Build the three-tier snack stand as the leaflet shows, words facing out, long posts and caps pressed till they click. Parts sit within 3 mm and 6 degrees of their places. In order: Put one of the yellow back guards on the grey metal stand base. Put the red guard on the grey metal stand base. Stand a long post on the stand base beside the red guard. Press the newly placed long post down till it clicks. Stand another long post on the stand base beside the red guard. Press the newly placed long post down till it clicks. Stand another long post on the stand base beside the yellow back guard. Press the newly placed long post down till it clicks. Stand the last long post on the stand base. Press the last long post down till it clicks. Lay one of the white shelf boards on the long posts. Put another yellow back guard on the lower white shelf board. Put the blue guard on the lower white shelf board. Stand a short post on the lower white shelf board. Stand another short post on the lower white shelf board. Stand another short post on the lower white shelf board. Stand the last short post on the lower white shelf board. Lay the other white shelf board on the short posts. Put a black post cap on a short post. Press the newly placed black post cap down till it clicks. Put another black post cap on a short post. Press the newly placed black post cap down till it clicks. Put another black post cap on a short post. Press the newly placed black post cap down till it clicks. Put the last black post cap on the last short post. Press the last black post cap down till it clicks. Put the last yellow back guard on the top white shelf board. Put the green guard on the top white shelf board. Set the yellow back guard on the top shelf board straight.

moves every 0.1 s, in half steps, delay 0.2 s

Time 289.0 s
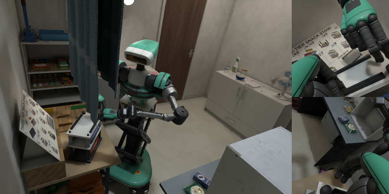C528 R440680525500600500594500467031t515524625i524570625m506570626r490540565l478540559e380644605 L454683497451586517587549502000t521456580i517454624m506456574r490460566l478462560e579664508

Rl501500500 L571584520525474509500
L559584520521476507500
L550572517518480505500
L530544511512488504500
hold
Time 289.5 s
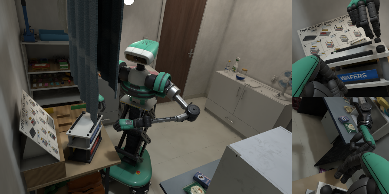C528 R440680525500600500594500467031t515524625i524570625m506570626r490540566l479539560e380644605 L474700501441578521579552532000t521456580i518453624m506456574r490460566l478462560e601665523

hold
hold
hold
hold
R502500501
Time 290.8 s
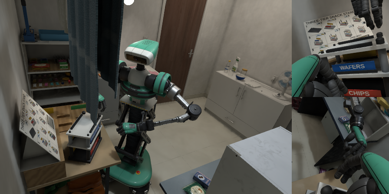C528 R440680526500600500594500467031t515524625i524570625m506570626r490540566l479539560e380644605 L477706503438575522576551539000t521456580i518453624m506456574r490460566l478462560e604666527

R477482522500504500500
R477498522500510500500t500499500i500501500m500501499
R478510520500520500500
R472516524501528498500
R457526538501534498500
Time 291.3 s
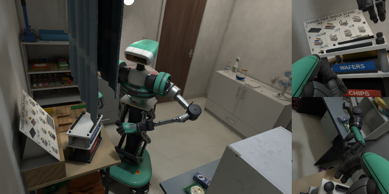C528 R435677530500600499593500462032t515523625i524570625m506570625r490540566l479539560e379643613 L477706503438575522576551539000t521456580i518453624m506456574r490460566l478462560e604666527

R441536552500538500500
R431542558502540501500
R426544558502540501500
R425544553500540500500
R423544547500540500500
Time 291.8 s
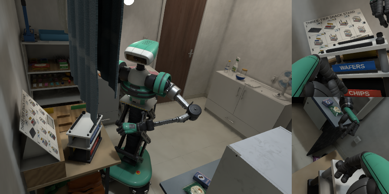C528 R422685541501600500576500435033t515523625i524571625m506571625r490540566l479539560e381643638 L477705503438575522576551539000t521456580i518453624m506456574r490460566l478462560e604666527

R423542543502538501500
R420542539502538501500
R420542535500540500500e528492549
R418542531500540500500e525496543
R418540527499540502500
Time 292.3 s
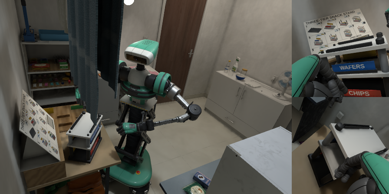C528 R402696552501600500549500413033t515523625i524571625m506571625r490540566l479539560e389639657 L477706503438575522576551539000t521456580i518453624m506456574r490460566l478462560e604666527

R418540522501540503500
R416542517502540501500
R414540513500540500500
R413540511499540502500
R413538506499540502500
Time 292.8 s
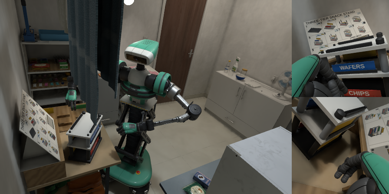C528 R383706557501600500518500402033t515523625i524571625m506571625r490540566l479539560e392638661 L477706503438575522576551539000t521456580i518453624m506456574r490460566l478462560e604666527

R411540501500540500500
R410538495500540500500
R409538493501540503500
R407536487501540503500
R407536483499540502500
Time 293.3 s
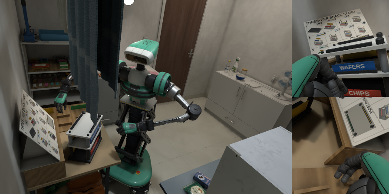C528 R358717558502600500479500402033t515523625i524571625m506571625r490540566l479539560e388640655 L477706503438575522576551539000t521456580i518453624m506456574r490460566l478462560e604666527

R405536479499540502500
R402536475499540502500
R400536472499540502500
R398538471501540503500
R400536470501540503500
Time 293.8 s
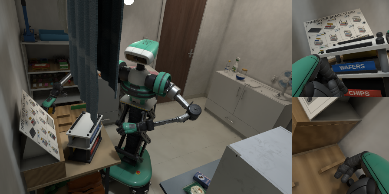C528 R336726554502600500449501414033t515523625i524571625m506571625r490540566l479539560e383645644 L477705503438576522576551539000t521456580i518453624m506456574r490460566l478462560e604666527

R412532474501534503500
R434524479499526502500e494524431
R464512488499514502500
hold
hold
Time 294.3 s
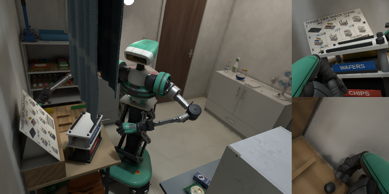C528 R313735548502600500426501433033t515523625i524571625m506571625r490540566l479539560e379653625 L477706503438576522576551539000t521456580i518453624m506456574r490460566l478462560e604666527

hold
hold
hold
R499500497
hold
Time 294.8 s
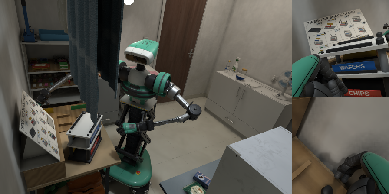C528 R312736547501600499424500435033t515523625i524571625m506571625r490540566l479539560e379654623 L477706503438575522576551539000t521456580i518453624m506456574r490460566l478462560e604666527

hold
hold
R498522504500502500500
R498544504t500504500i500497500m500498500
R501554503t500506500i500495500m500496500
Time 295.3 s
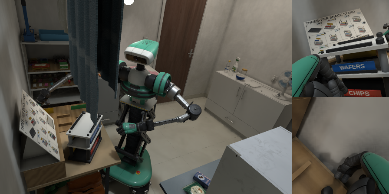C528 R311737547501600499424500435033t515523625i524571625m506571625r490540566l479539560e379654622 L477705503438575522576551539000t521456580i518453624m506456574r490460566l478462560e604666527

R500546500i500495500
R499528502t500505500i500495500m500496500
Rt500505500i500495500m500496500
Ri500495500m500496500
Rt499500500i500499500m500496501
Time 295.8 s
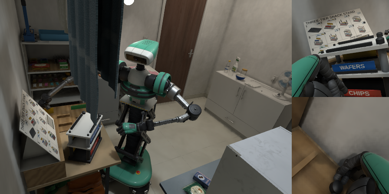C528 R311746547501600499424501435021t515529625i524565626m506566625r490540566l479539560e380659619 L477706503438575522576551539000t521456580i518453624m506456574r490460566l478462560e604666527

Rm500496500
R501498498m500495500
R500482500t500503499i500497499m500499499
R500464500t501509498i499495499m500498499r500500499l500500499
R500446500t501510498r500500497l500500497
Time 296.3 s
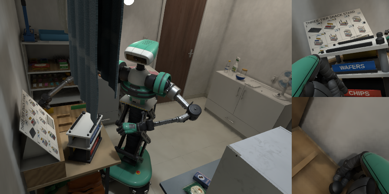C528 R311746547501600499424501435018t515528625i524563626m506561626r490540566l479539560e380659619 L477706503438575522576551539000t521456580i518453624m506456574r490460566l478462560e604666527

R502444501
R500460500t501507498m500497499r500500497l501500497
R500484500r500500497
Ri499495498r500500497l500500498
Rt500507498r500500497l500501498
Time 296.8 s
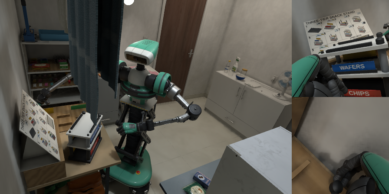C528 R311735547501600499424500435016t515531625i524563626m506561625r490540562l479539556e379654624 L477705503438575522576551539000t521456580i518453624m506456574r490460566l478462560e604666527

R502496501t500508498r500501498
R506474501l500501498
R514446499r499501499
R533424497
R556416496t501508498r500501499l500501499
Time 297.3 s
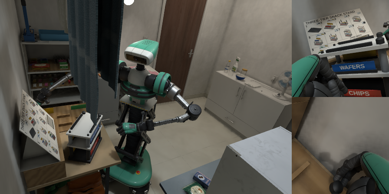C528 R312730547501600499424500435016t515531624i524563625m506561625r490541559l479540553e379652626 L477706503438575522576551539000t521456580i518453624m506456574r490460566l478462560e604666527

R577424495
R592436492
R600446487498500499500
R603452480
R602456470
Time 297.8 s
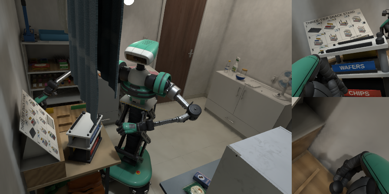C528 R332712545500600499424499435016t515531624i524563625m506561625r490542558l478541552e381645640 L477706503438575522576551539000t521456580i518453624m506456574r490460566l478462560e604666527

R599458462
R596458451
R593460443498498499500
R588462436
R584464431e485502438
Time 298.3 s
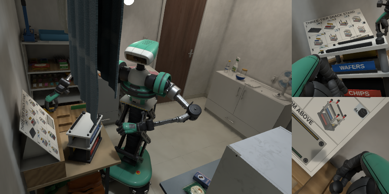C528 R357701536500600498424498435016t515531624i524563625m506561625r490542558l478541552e381644639 L477706503438575522576551539000t521456580i518453624m506456574r490460566l478462560e604666527

R581466428e486500427
R575466422e489496417
R573472418e494502409
R569468412
R567472411
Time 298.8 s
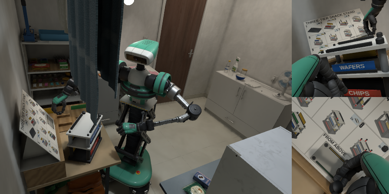C528 R375693519500600497424498435016t515531624i524563625m506561625r490542558l478541552e379645624 L477706503438575522576551539000t521456580i518453624m506456574r490460566l478462560e604666527

R566472410497500501500
R566472410
R566472410e531490399
R565472412e538484402
R564474414
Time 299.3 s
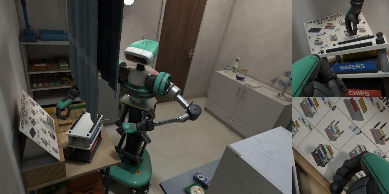C528 R394685494500600497424498435016t515531624i524563625m506561625r490542558l478541552e383644593 L477706503438576522576551539000t521456580i518453624m506456574r490460566l478462560e604666527

R559484418499500502500
R551498430
R532520456
R514536482
R501530498
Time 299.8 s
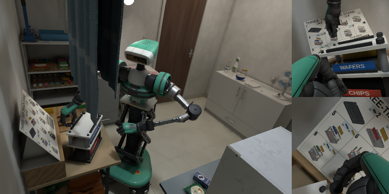C528 R407682476499600497424498435016t515531624i524563625m506561625r490542558l478541552e393643575 L477706503438575522576551539000t521456580i518453624m506456574r490460566l478462560e604666527

hold
hold
R500500500
R500502500
R497506501
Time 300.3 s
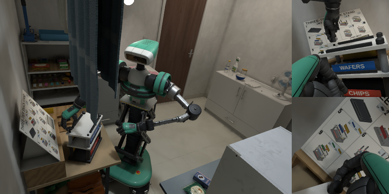C528 R408687475499600497424497435016t515531624i524563625m506561625r490542558l478541552e395645573 L477705503438575522576551539000t521456580i518453624m506456574r490460566l478462560e604666527

R497510501
R497514501
R500516500
R500516500
R500514500
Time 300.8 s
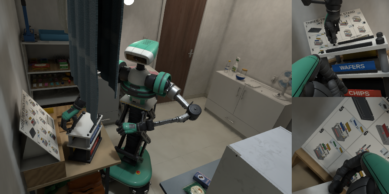C528 R408689475499600497424497435016t515531624i524563625m506561625r490542558l478541552e394646573 L477706503438575522576551539000t521456580i518453624m506456574r490460566l478462560e604666527

hold
R500504500
hold
hold
Rt501506499i500497500
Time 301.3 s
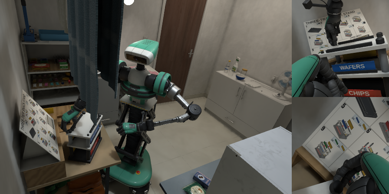C528 R408692475499600497424497435016t515531624i524563625m506561625r490542558l478541552e394647573 L477706503438575522576551539000t521456580i518453624m506456574r490460566l478462560e604666527

Rt500502500i500499500m500499500
Rt500499500i500500499m500501500
Rt500499500i500501500
Rt500498500i500502500m500502500
Rt500497500i500503500m500503500
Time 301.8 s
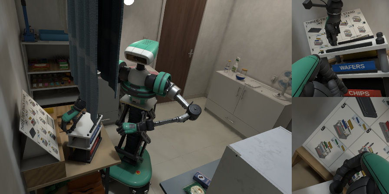C528 R408692475499600497424497435018t514530625i524564625m506562626r490542558l478541552e394647573 L477706503438575522576551539000t521456580i518453624m506456574r490460566l478462560e604666527

Rt500493500i500505500m500507500r500500501l500499501
Rt500492500r500499504l500498503
Rt501493500r500499504l501498503
Rt501495500r500500504l501499505
R500498500t501496500r499501503
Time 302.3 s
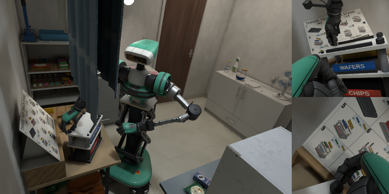C528 R408692475499600497424497435030t515524624i524569626m506569625r490541561l478540554e394647573 L477706503438575522576551539000t521456580i518453624m506456574r490460566l478462560e604666527

R502488501r500500502l500500503
R503476499501500498500r500500502e501486498
R501472498504500497500t500502501l500500501e504480493
R501474498506500497500t500503501r500499501l500500501
R503484499t500503500r500499501
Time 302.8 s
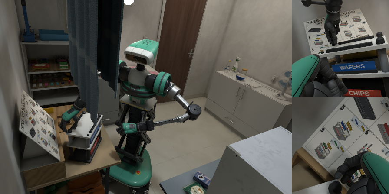C528 R408689475500600497424498435034t515520624i524570626m506569626r490541565l479539559e394646573 L477706503438575522576551539000t521456580i518453624m506456574r490460566l478462560e604666527

hold
hold
Rt499503500i500496500m500497500
Rt499505500i500494500m500495500
Ri500494500m500495500
Rt500505500i500494500m500494500
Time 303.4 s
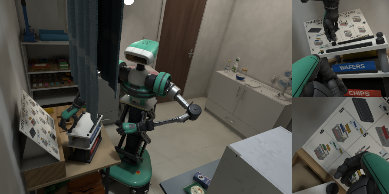C528 R408686475501600500424501435030t515524624i524569626m506569626r490540566l479539560e395644572 L477706503438575522576551539000t521456580i518453624m506456574r490460566l478462560e604666527

Rt500505500i500494500m500495500
Ri500494500m500494500
Rt500505500i500494500m500494500
Rt500505500i500493500m500494500
Rt500505500i500493500m500494500
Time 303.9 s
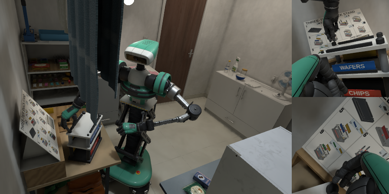C528 R408686475501600500424501435013t515532624i524559626m506560626r490540566l479539560e395644572 L477706503438575522576551539000t521456580i518453624m506456574r490460566l478462560e604666527

Rt500505500m500495499
R500500500t500505500
R500508500t500505500
R500518500t500505498i499498499m500498499
R500522500t502518493i497491496m500491496r500500498l500500498
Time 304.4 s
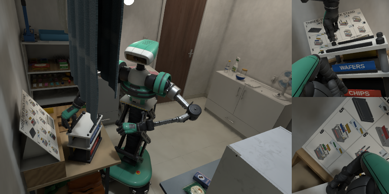C528 R408687475501600500424501435000t515540625i524550626m506551625r490540566l479539560e395644572 L477706503438575522576551539000t521456580i518453624m506456574r490460566l478462560e604666527

R499524502t504532483i495484492m499485492r500500497l501500497
R499526502t506538477i493478489m498483490r500500497
Rt505533482i494481491m498487492r500500497l501501497
Rt504527486i495483492m499491494r500500497
Rt503521490i496487494m499493496r500500497l500500498
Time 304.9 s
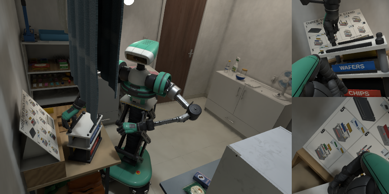C528 R408688475501600498424500435000t515544623i523550626m506546623r490540563l479539557e395645572 L478705503438575522576552539000t521456580i518453624m506456574r490460566l478462560e604666527

R497520501t502515494i496490496m499495498r500501498l500501498
R498512499t501510496i496494497m499497499l500501499
R499502497t500504498i496496498m499500500r499501500l500500501
R498492499t500503499r499500502l500499502
R499480502t501507498i499499499l500499502
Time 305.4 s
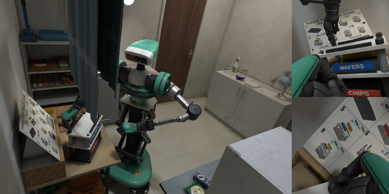C528 R409688475501600499424500435000t515543623i524548625m506546623r490541559l479541554e395645572 L478705503438575522576552539000t521456580i518453624m506456574r490460566l478462560e604666527

R493466512t501509497i499499499m500499500
R484462526t501510497i499498499r500500501
R467482550t501511496m500497499
R453508572i500499500e453500572
R443526587t501504498i501505501m500504500r500500501l501500501
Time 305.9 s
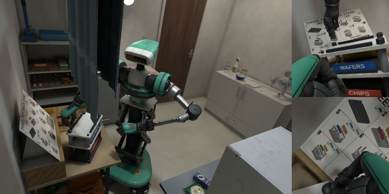C528 R407683477501600500424501435000t515541624i523547625m506548624r490541562l478540556e394643574 L477705503438575522576551539000t521456580i518453624m506456574r490460566l478462560e604666527

R441530591t500491500i501513501m500515501r500500502l500500502
R442534592t500481501i501517500m501521502l500499503
R443534590t500481501i500518500m500519501r500500502l500500502
R443534587i500513499m500510500r500500502
R442534589l501500501
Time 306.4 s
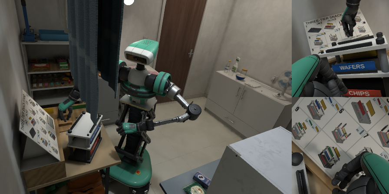C528 R393688498501600499424500435011t515534624i524559626m506561625r490540564l478539558e382645596 L477706503438575522576551539000t521456580i518453624m506456574r490460566l478462560e604666527

R440534588r500500501
R438536587
R437538584
R436542582
R434544578
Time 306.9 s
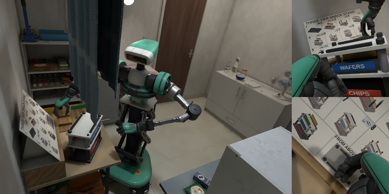C528 R376698522501600499424500435034t515522624i524572625m506571625r490540566l479539560e379646626 L477705503438575522576551539000t521456580i518453624m506456574r490460566l478462560e604666527

R430544576
R428546573
R427550570
R425554565
R424554559
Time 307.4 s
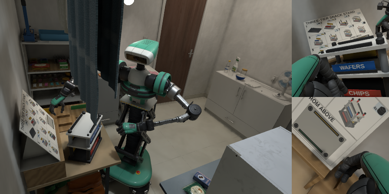C528 R360708539501600500424501435034t515522624i524572625m506571625r490540566l479539560e382644641 L477705503438575522576551539000t521456580i518453624m506456574r490460566l478462560e604666527

R422556554
R419560550
R419562543
R420564535
R428556525
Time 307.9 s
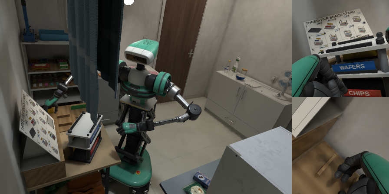C528 R340723554502600500424501435034t515522624i524572625m506571625r490540566l479539560e384643646 L477705503438575522576551539000t521456580i518453624m506456574r490460566l478462560e604666527

R442546519501500503500
R468524510
R488508505
hold
hold
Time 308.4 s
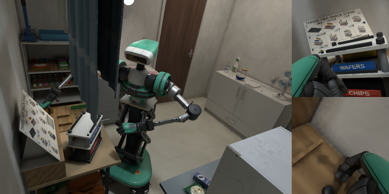C528 R324736560501600500424501435034t515522624i524572625m506571625r490540566l479539560e382647641 L477706503438576522576551539000t521456580i518453624m506456574r490460566l478462560e604666527

hold
hold
R500522500
R500544500t500502500i500498500m500498500
R500554500t500505500i500496500m500495500
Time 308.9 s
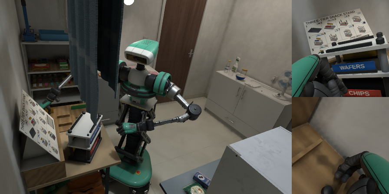C528 R324736560501600500424500435034t515522624i524572625m506571625r490540566l479539560e382647641 L477706503438575522576551539000t521456580i518453624m506456574r490460566l478462560e604666527

R498544499
R500526500t500504500i500496500m500495500
Rt500503500i500496500m500495500
R500500500t500503500i500496500m500495500
Rt500504500i500496500m500495500
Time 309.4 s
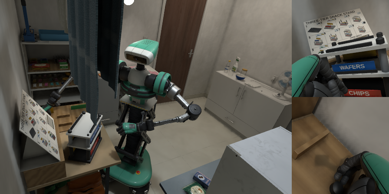C528 R324746560501600500424501435024t515527624i524567625m506565625r490540566l479539560e381651636 L477706503438575522576551539000t521456580i518453624m506456574r490460566l478462560e604666527

Rt499499500i500496500m501500500
R500498500i500496500m500501500
R500482500t500502499i499500500m500498499
R500464500t501508499i499500500m499496499r500500499l500500499
R500446500r500500497l500500497
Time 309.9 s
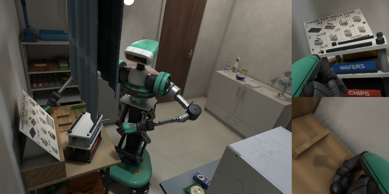C528 R324746560501600500424501435020t515527624i524562625m507563625r490540566l479539560e381651636 L477706503438575522576551539000t521456580i518453624m506456574r490460566l478462560e604666527

R502444501t501506499i500498499m500497499
R500460500t500504499r500500497l501500497
R500484500r500500497
Rr500501498l500501498
hold
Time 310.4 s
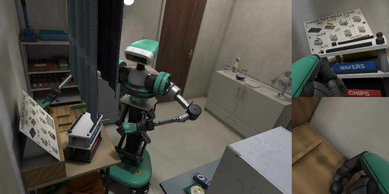C528 R324735560500600500424500435018t516529624i524563625m506562625r490540563l479539557e382647641 L477705503438575522576551539000t521456580i518453624m506456574r490460566l478462560e604666527

R500496500
R504472497
R511444492
R527420478
R544412464
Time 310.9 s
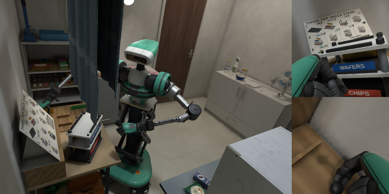C528 R324732560501600500424500435018t516529624i524562625m506562625r490541561l479540555e382645643 L477706503438575522576551539000t521456580i518453624m506456574r490460566l478462560e604666527

R560418450501504498500t500506499r500501499
R571430443501508498500i500497500m500496499r500501498l500501499
R579440436499508497500t500507498l500501498
R580444434498506499500t500508498m500495498r500501498
R583446433i499497499
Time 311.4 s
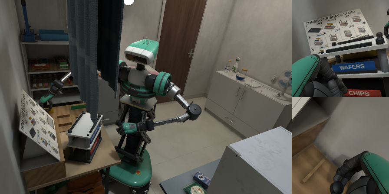C528 R336713551501600500422501437018t516529625i524562625m506562625r490542560l478540554e383643645 L477706503438575522576551539000t521456580i518453624m506456574r490460566l478462560e604666527

R583448433500504500500
R584450431501504498500
R584454431501506498500e485508438
R584454431498506499500
R584456431498506499500
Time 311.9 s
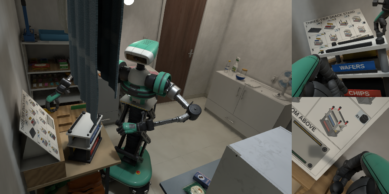C528 R359698532501600499419500441017t516530624i524562625m507561625r490543558l478541553e380646632 L477706503438575522576551539000t521456580i518453624m506456574r490460566l478462560e604666527

R586460432
R587462430500504500500
R588464429500506500500
R588468429500506500500
R588472429500506500500e522494394
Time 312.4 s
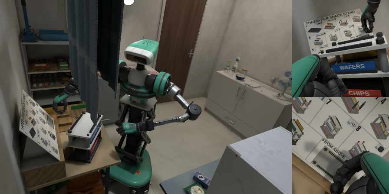C528 R379689517501600498417500444017t516530624i524562625m507561625r490543558l478541553e379647616 L477706503438576522576551539000t521456580i518453624m506456574r490460566l478462560e604666527

R590476428500506500500
R592482429500508500500
R592486429498508499500
R590490428497506501500t499506498m499496499
R590494428497506501500t499507498e562492408
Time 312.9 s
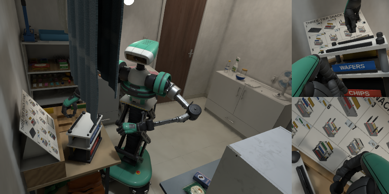C528 R402682499501600498414500450017t516530624i524562625m507561625r490543558l478541553e385647589 L477706503438576522576551539000t521456580i518453624m506456574r490460566l478462560e604666527

R590496428e569488412
R590494428498506499500e578490417
R586504432498506499500e579496427
R575512440497506501500e575498440
R547530462
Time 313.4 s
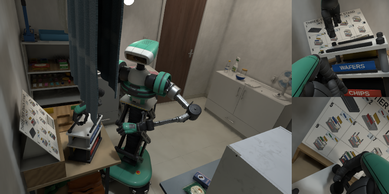C528 R428680479502600498411500455017t515530624i524562625m506561626r490543558l478541553e406645562 L477706503438576522576551539000t521456580i518453624m506456574r490460566l478462560e604666527

R520540483
R504532497
hold
hold
hold
